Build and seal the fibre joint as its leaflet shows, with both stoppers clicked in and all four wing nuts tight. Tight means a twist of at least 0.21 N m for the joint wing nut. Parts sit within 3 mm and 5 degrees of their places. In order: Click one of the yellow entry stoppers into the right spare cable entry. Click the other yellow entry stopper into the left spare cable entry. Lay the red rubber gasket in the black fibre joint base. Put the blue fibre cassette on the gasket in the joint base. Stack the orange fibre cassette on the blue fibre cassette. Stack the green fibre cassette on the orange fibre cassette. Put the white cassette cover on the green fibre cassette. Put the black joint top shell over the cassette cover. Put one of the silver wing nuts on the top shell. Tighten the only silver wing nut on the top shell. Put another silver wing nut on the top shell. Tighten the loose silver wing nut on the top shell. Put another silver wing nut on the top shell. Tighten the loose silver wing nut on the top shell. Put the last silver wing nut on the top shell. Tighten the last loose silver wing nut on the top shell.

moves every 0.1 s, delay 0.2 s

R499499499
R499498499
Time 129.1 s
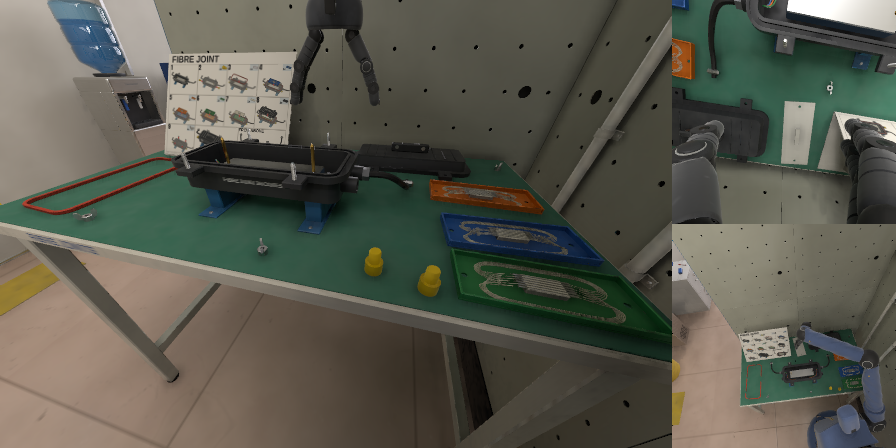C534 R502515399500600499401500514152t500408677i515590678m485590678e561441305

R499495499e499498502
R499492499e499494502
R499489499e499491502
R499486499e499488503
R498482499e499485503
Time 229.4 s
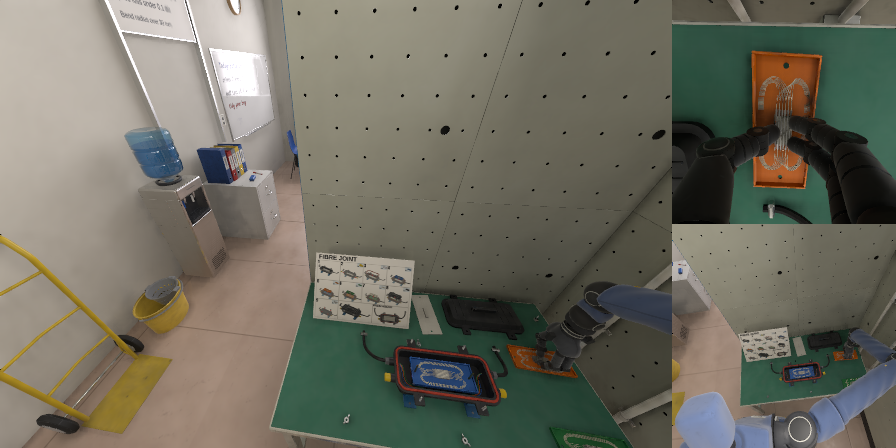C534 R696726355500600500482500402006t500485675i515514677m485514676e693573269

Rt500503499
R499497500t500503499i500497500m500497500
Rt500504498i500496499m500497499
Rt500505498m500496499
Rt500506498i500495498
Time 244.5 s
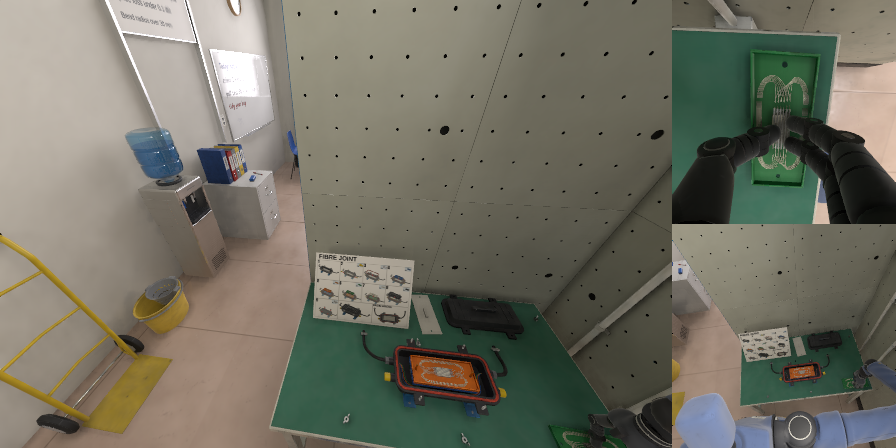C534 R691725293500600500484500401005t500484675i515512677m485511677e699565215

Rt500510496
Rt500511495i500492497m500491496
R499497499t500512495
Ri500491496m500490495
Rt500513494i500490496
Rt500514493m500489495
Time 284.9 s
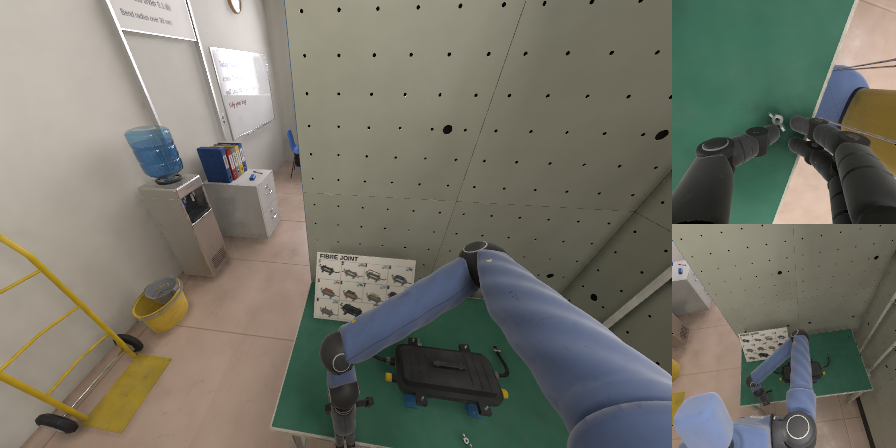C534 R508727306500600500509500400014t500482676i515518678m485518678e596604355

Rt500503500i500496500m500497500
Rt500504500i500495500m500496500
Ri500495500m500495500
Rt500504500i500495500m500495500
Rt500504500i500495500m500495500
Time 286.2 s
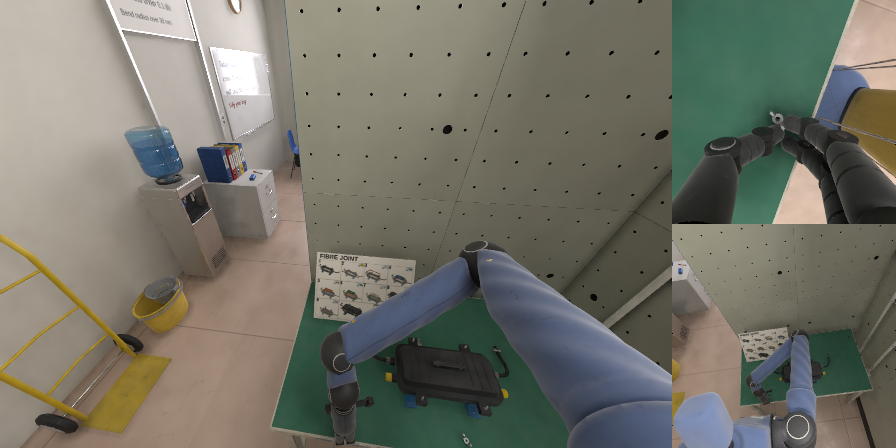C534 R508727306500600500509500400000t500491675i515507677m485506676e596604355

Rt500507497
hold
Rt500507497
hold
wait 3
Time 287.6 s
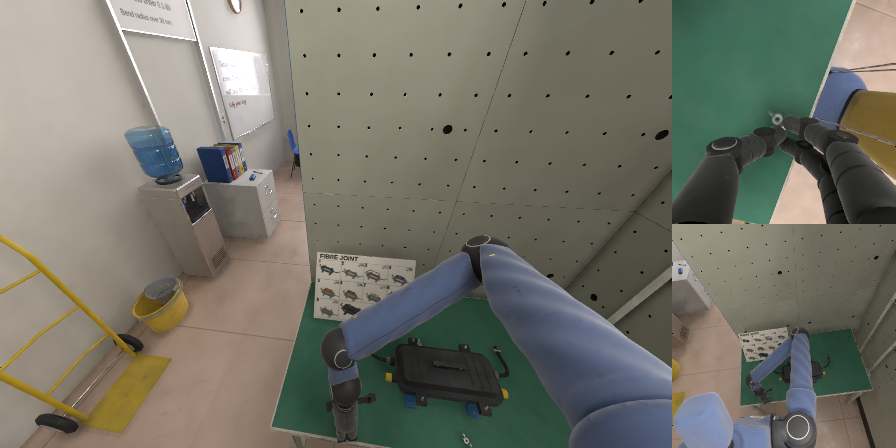C534 R512719306501600500513500401000t500492675i515507677m485504676e598597356

R547466502499487497500
R549467502499486497500
R550468502499485497500
R550470502498485497500e555463477
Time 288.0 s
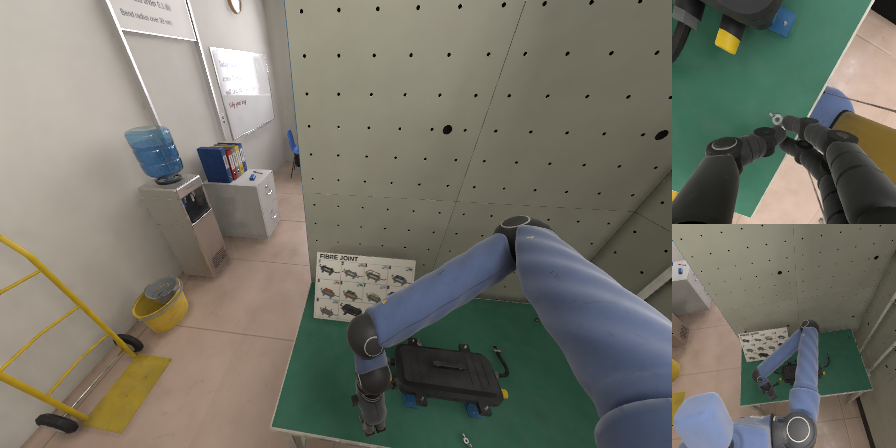C534 R531704308503600500531499405000t500492675i515507677m485504676e617581353

R550473503498486497500e557464472
R549477502498488497500e555469468
R545484501499490498500e552478464
R530498501499493498500e535491475
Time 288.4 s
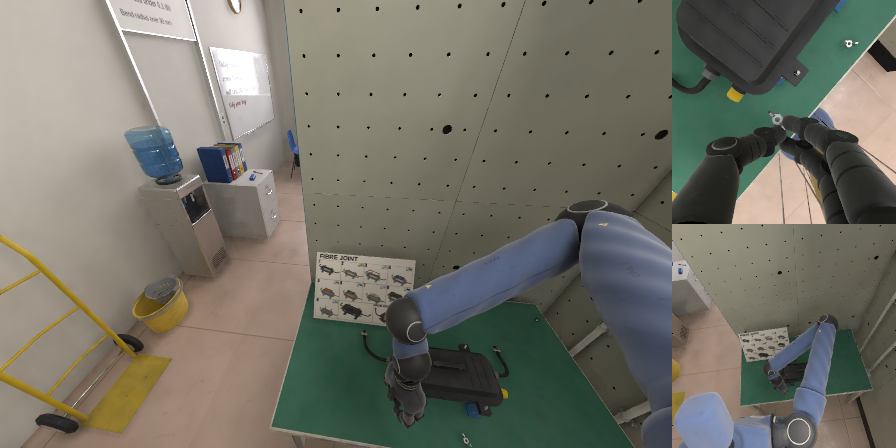C534 R555692309506600499552496415000t500492675i515507677m485504676e639566342

R514508501e518504486
R502508500500499499500i500491496
R499503499500499499500
hold
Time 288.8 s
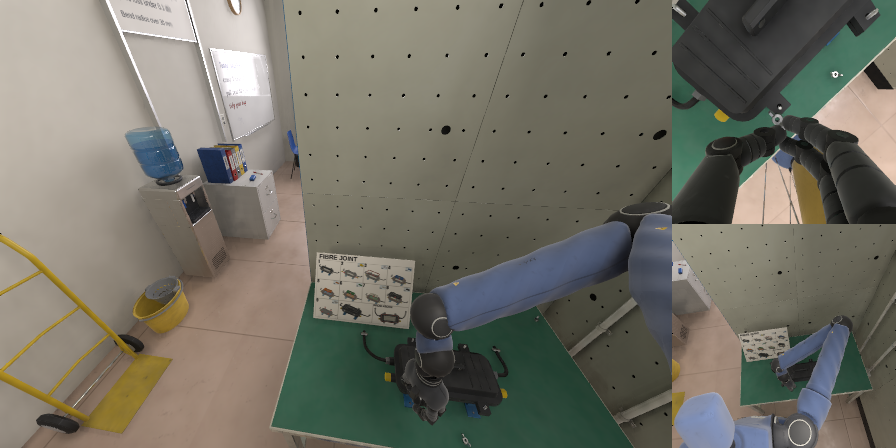C534 R561695310507600499556495417000t500492675i515507677m485504676e648566336

hold
hold
hold
hold
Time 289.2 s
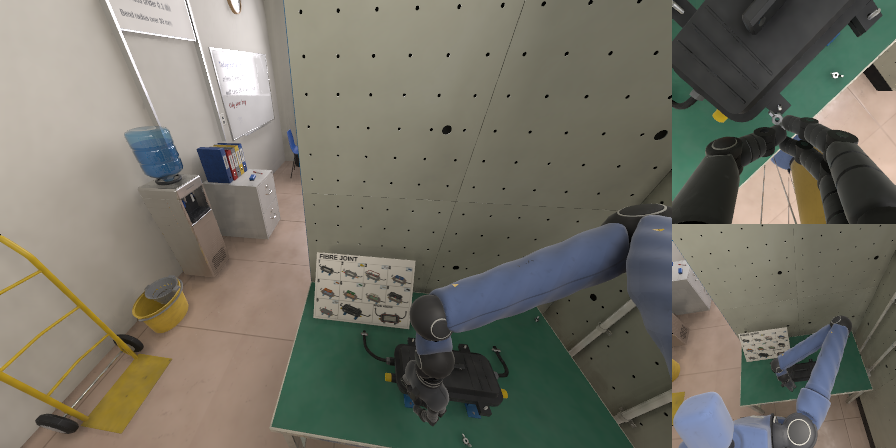C534 R561695310508600499556495418000t500492675i515507677m485504676e648566336

hold
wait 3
R498499499
hold
hold
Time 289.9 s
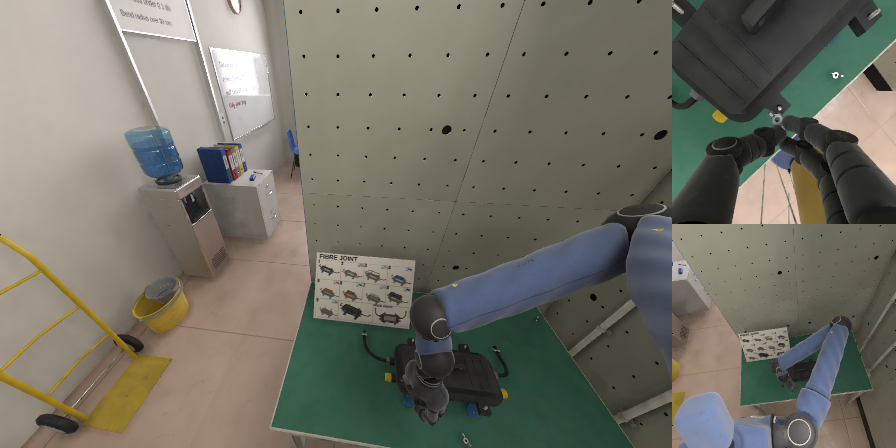C534 R561695310508600499556495417000t500492675i515507677m485504676e648566336

hold
R504499501500500502500
R509500503500500503500
R509500502
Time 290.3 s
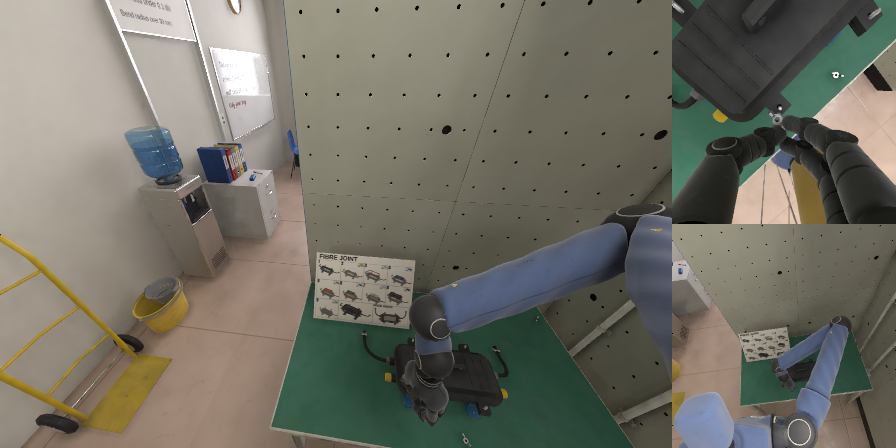C534 R562695310506600499556496417000t500492675i515506677m485504676e650566334

hold
hold
hold
hold
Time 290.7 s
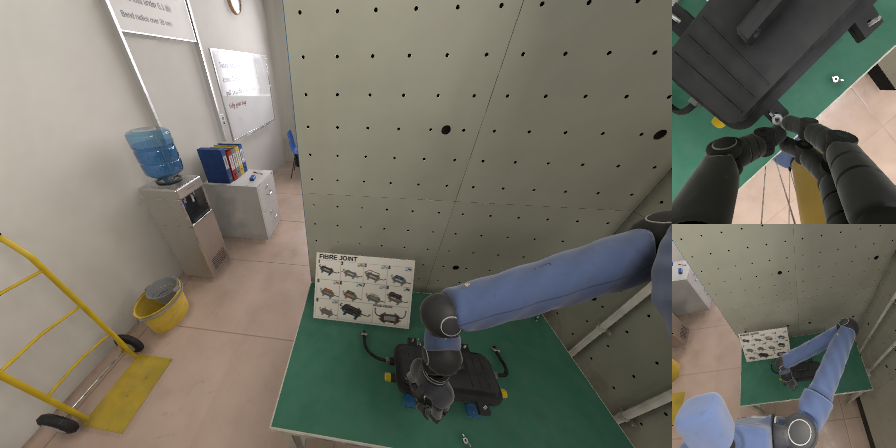C534 R563695311505600499556496418000t500492675i515506677m485504676e654566331

hold
hold
hold
hold
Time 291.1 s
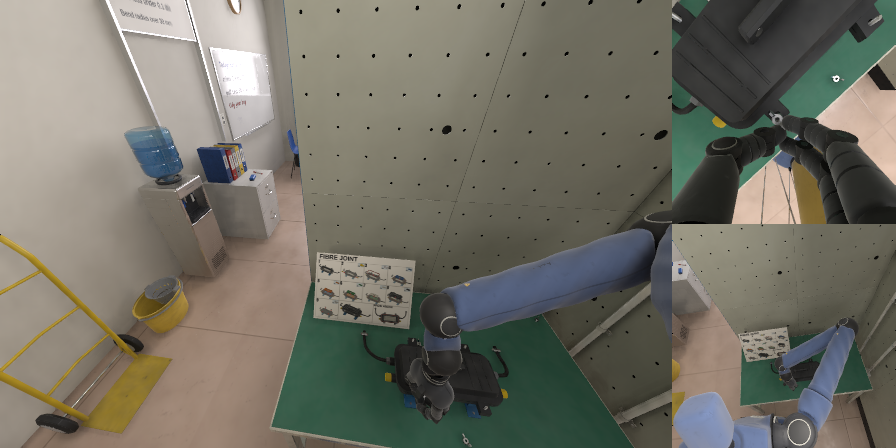C534 R564695311505600499556496418000t500492675i515506677m485504676e655566330

R498500499
R498502498499500500500
R498502498
R499501499
R499501499
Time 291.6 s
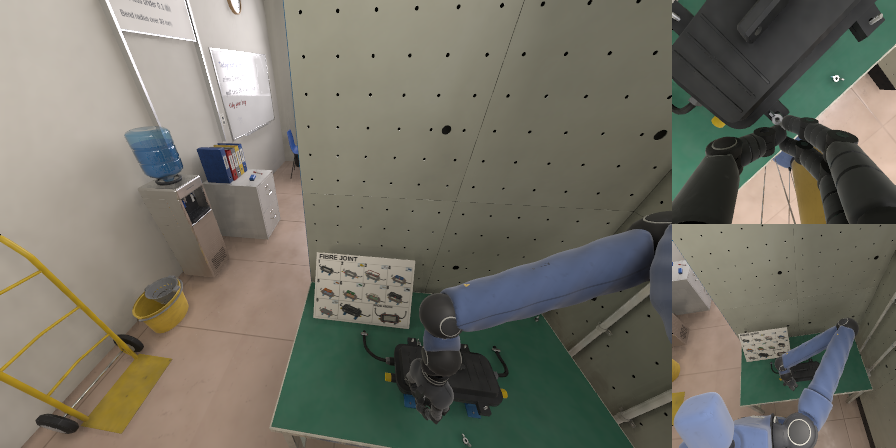C534 R564696311505600498556496418000t500492675i515506677m485504676e654567330

R499502499
R499502499
R499502499
R499503499
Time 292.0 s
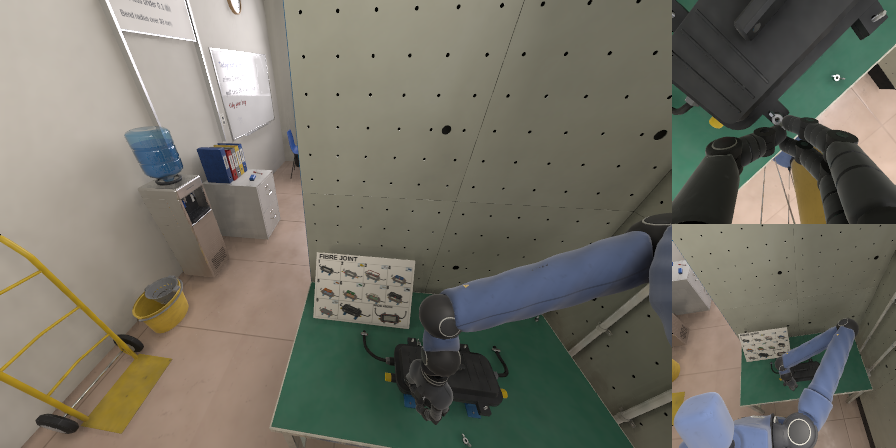C534 R564697311505600498556496418000t500492675i515506677m485504676e654568330

R498503499
hold
hold
R499499499
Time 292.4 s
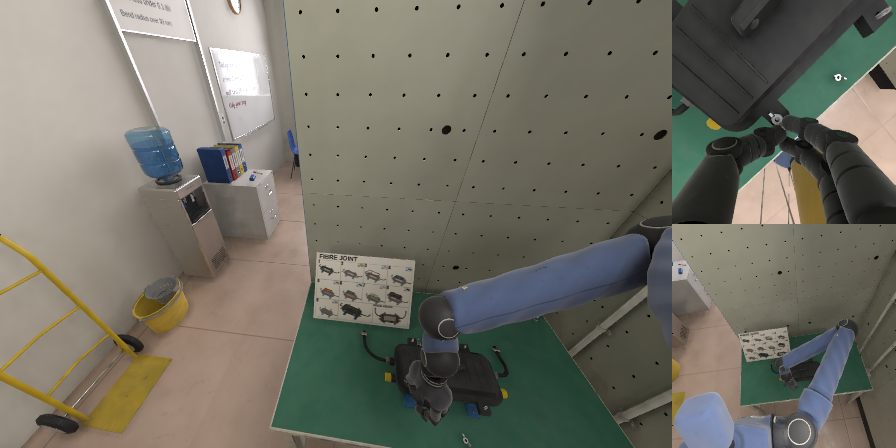C534 R563699311505600498556496418000t500492675i515506677m485504676e654569330

hold
Rt500505498i500493497m500497499
Rt500502499i500498499m500499499
Rt500499500i500501500m500501500
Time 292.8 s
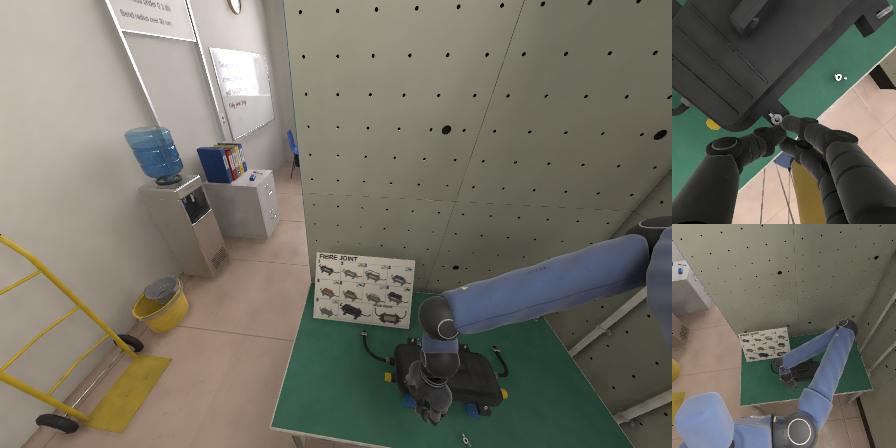C534 R563699311505600498556496418000t500492675i515506677m485504676e654569330

Rt500498500i500502500m500502500
Rt500497500i500503500m500504500
Rt500496500i500504500m500505500
Rt500487500i500514500m500515501
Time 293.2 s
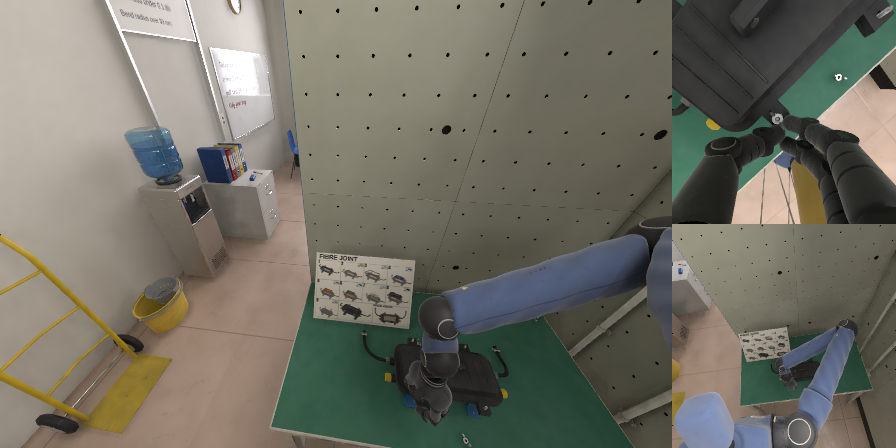C534 R563699311505600498556496418000t500489675i515508677m485506676e654569330

Rt500488501m500515502
Rt500491501
Ri500505501
hold
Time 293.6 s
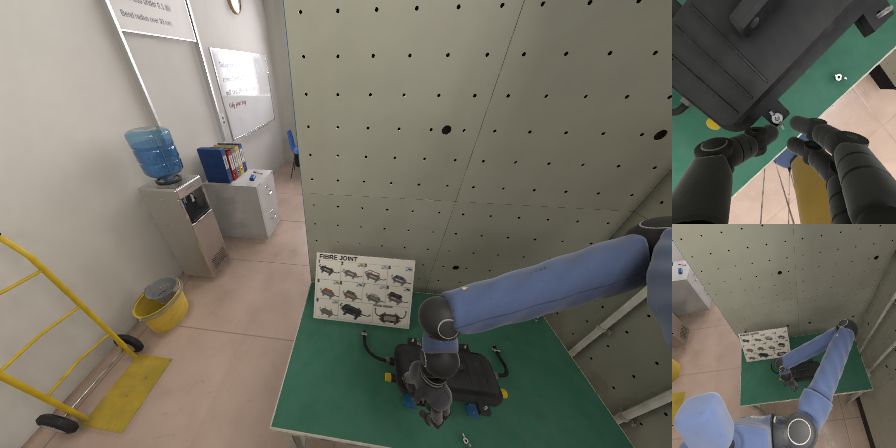C534 R563699311505600498556496418022t500477676i515521677m485521678e654569330

Rm500502500
hold
Rm500501500
hold
R499497499501500501500
R500495500502500503500
R506495506502500504500
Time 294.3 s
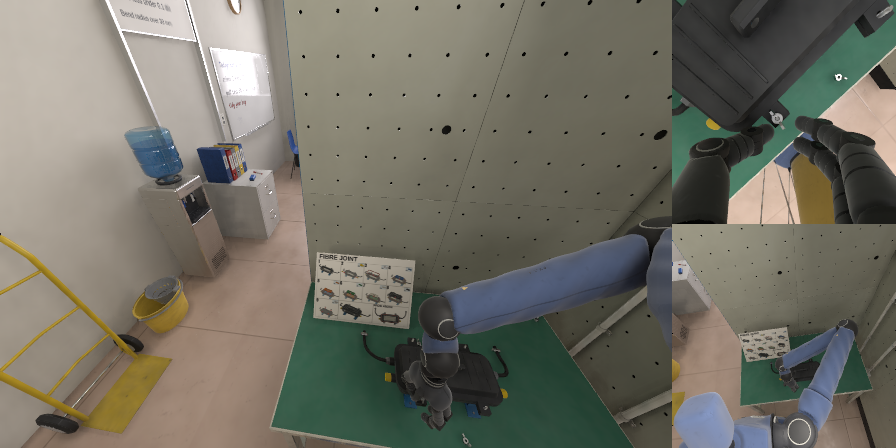C534 R563699311505600498556496418025t500476676i515523678m485524678e655569330

R513497511
R517498509
R518499503500500501500e523493473
R517499495e523496472
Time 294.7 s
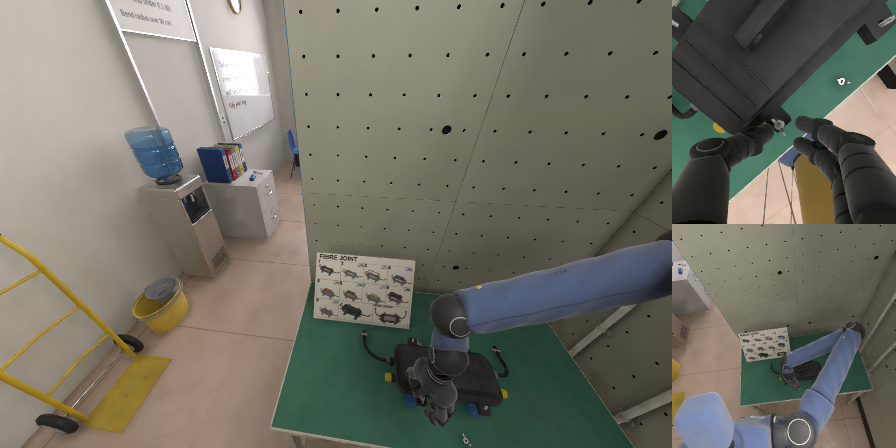C534 R567698314501600500557500418026t500475676i515523678m485524678e664567321

R514499486e521499475
R507499480e513503483
R499500478
R490499480t500503499
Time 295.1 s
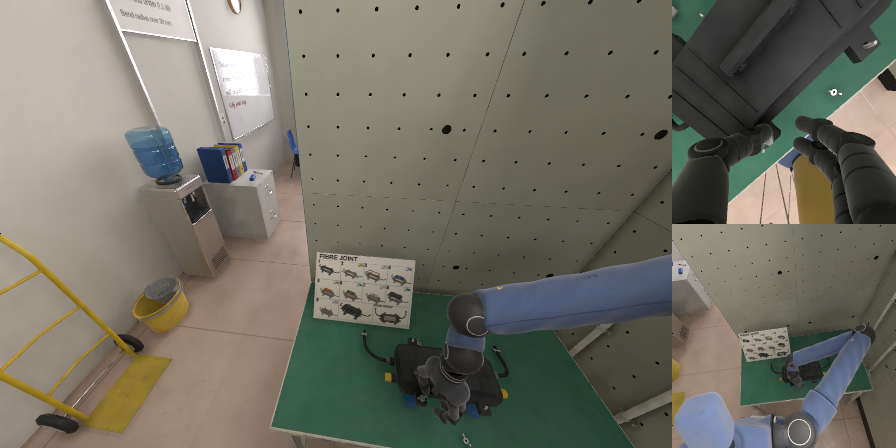C534 R574697311500600500556500417028t500473677i515523678m485524678e671566313

R482499486t500504499
R478500494
R477500503
R482499513t500498501
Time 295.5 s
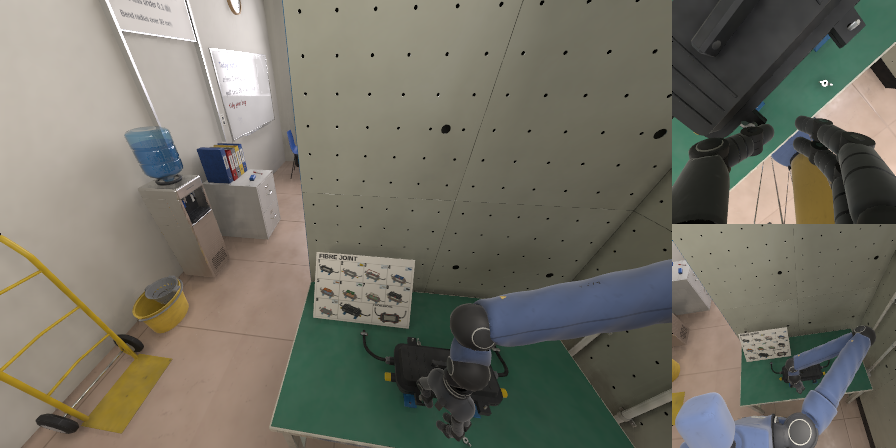C534 R569697305500600500556500417022t500479675i515523678m485524678e666569319

R489499518t500496502
R500499518t500494502e503493496
R508499517t500494502
R515499511t500494501
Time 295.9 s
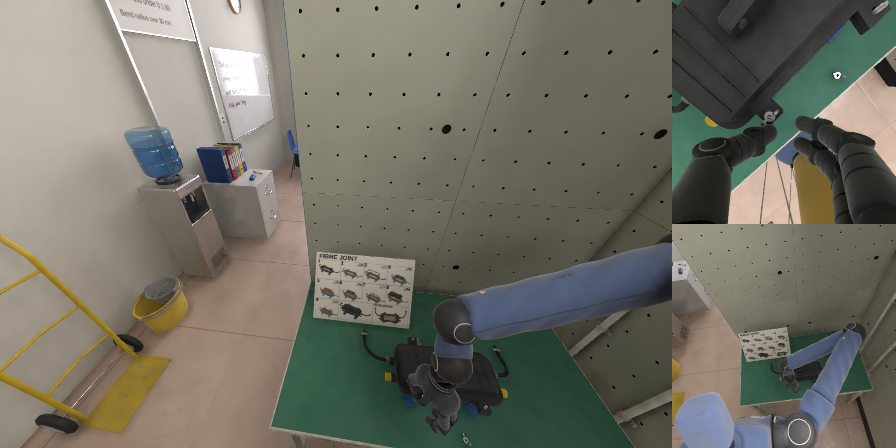C534 R565697310500600500557500418022t500479676i515523678m485524678e662568323

R519500503
R518499494t500499500
R514499486
R507499480t500503499
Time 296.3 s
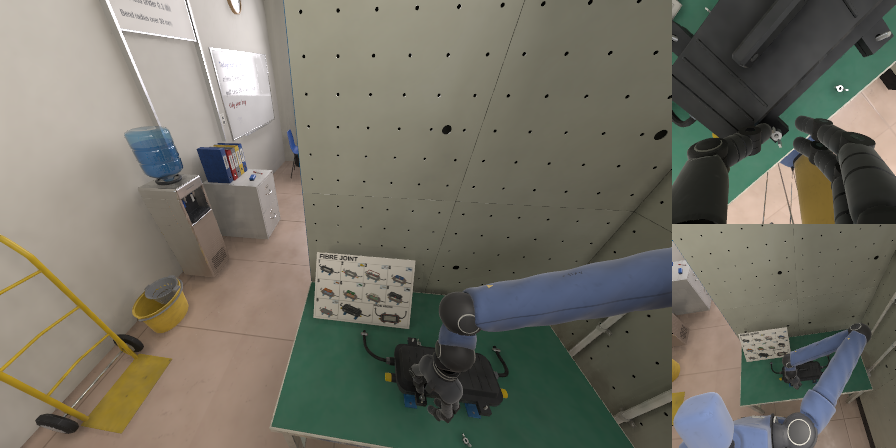C534 R571698314500600500557500418030t500471677i515523678m485524678e669566315

R499500478t500505499
R489500481t500506499e494504507
R481499486t500506499
R477499495
